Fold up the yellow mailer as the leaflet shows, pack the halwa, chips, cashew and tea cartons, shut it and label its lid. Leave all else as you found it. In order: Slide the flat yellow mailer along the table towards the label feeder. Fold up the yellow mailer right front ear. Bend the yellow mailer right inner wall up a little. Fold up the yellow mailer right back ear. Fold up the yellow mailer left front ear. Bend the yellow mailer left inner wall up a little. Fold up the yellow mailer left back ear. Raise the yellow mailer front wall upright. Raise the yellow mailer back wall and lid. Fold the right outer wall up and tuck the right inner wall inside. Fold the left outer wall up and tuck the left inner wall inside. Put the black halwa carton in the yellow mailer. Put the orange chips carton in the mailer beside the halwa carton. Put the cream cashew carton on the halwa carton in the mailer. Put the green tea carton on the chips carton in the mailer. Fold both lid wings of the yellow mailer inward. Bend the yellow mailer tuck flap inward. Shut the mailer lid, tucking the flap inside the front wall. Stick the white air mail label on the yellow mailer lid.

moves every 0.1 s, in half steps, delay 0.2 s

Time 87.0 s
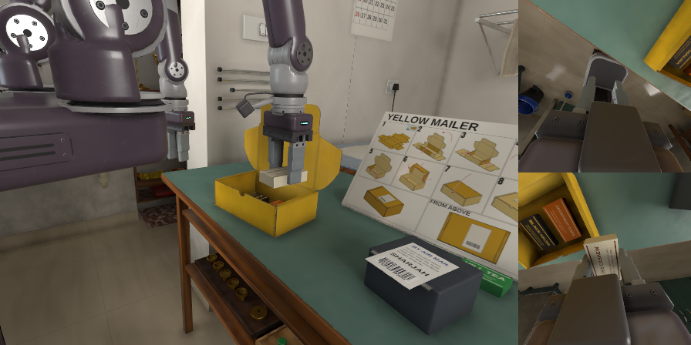C517 R513547390501600501559500420049e492426370 L447554443500600500583500445034e433428435

R461498610
R472498623
R476498628
R476506624
R483540586503498501500
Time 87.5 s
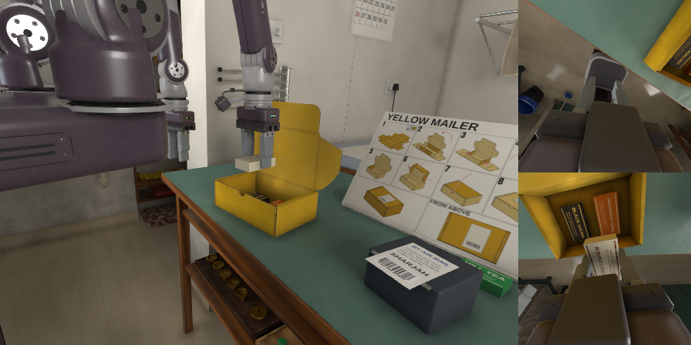C517 R502548417501600499568499427049e483429385 L447554444500600500583500445034e433428435

R491574547
R496574518
R497562505
R498566501
R500576500
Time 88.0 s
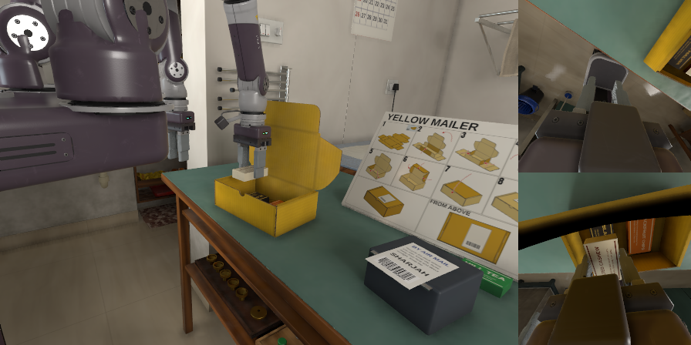C517 R499562433500600499569499428049e483443400 L447554444500600500583500445034e433428435

R500560500
R499534498
R497512499
R497502499502500499513
hold
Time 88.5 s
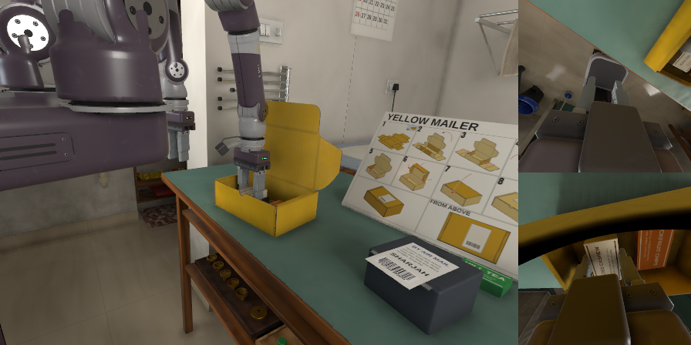C517 R499576434500600500569500428050e486456405 L447554444500600500583500445034e433428435

R499500498
hold
hold
hold
hold
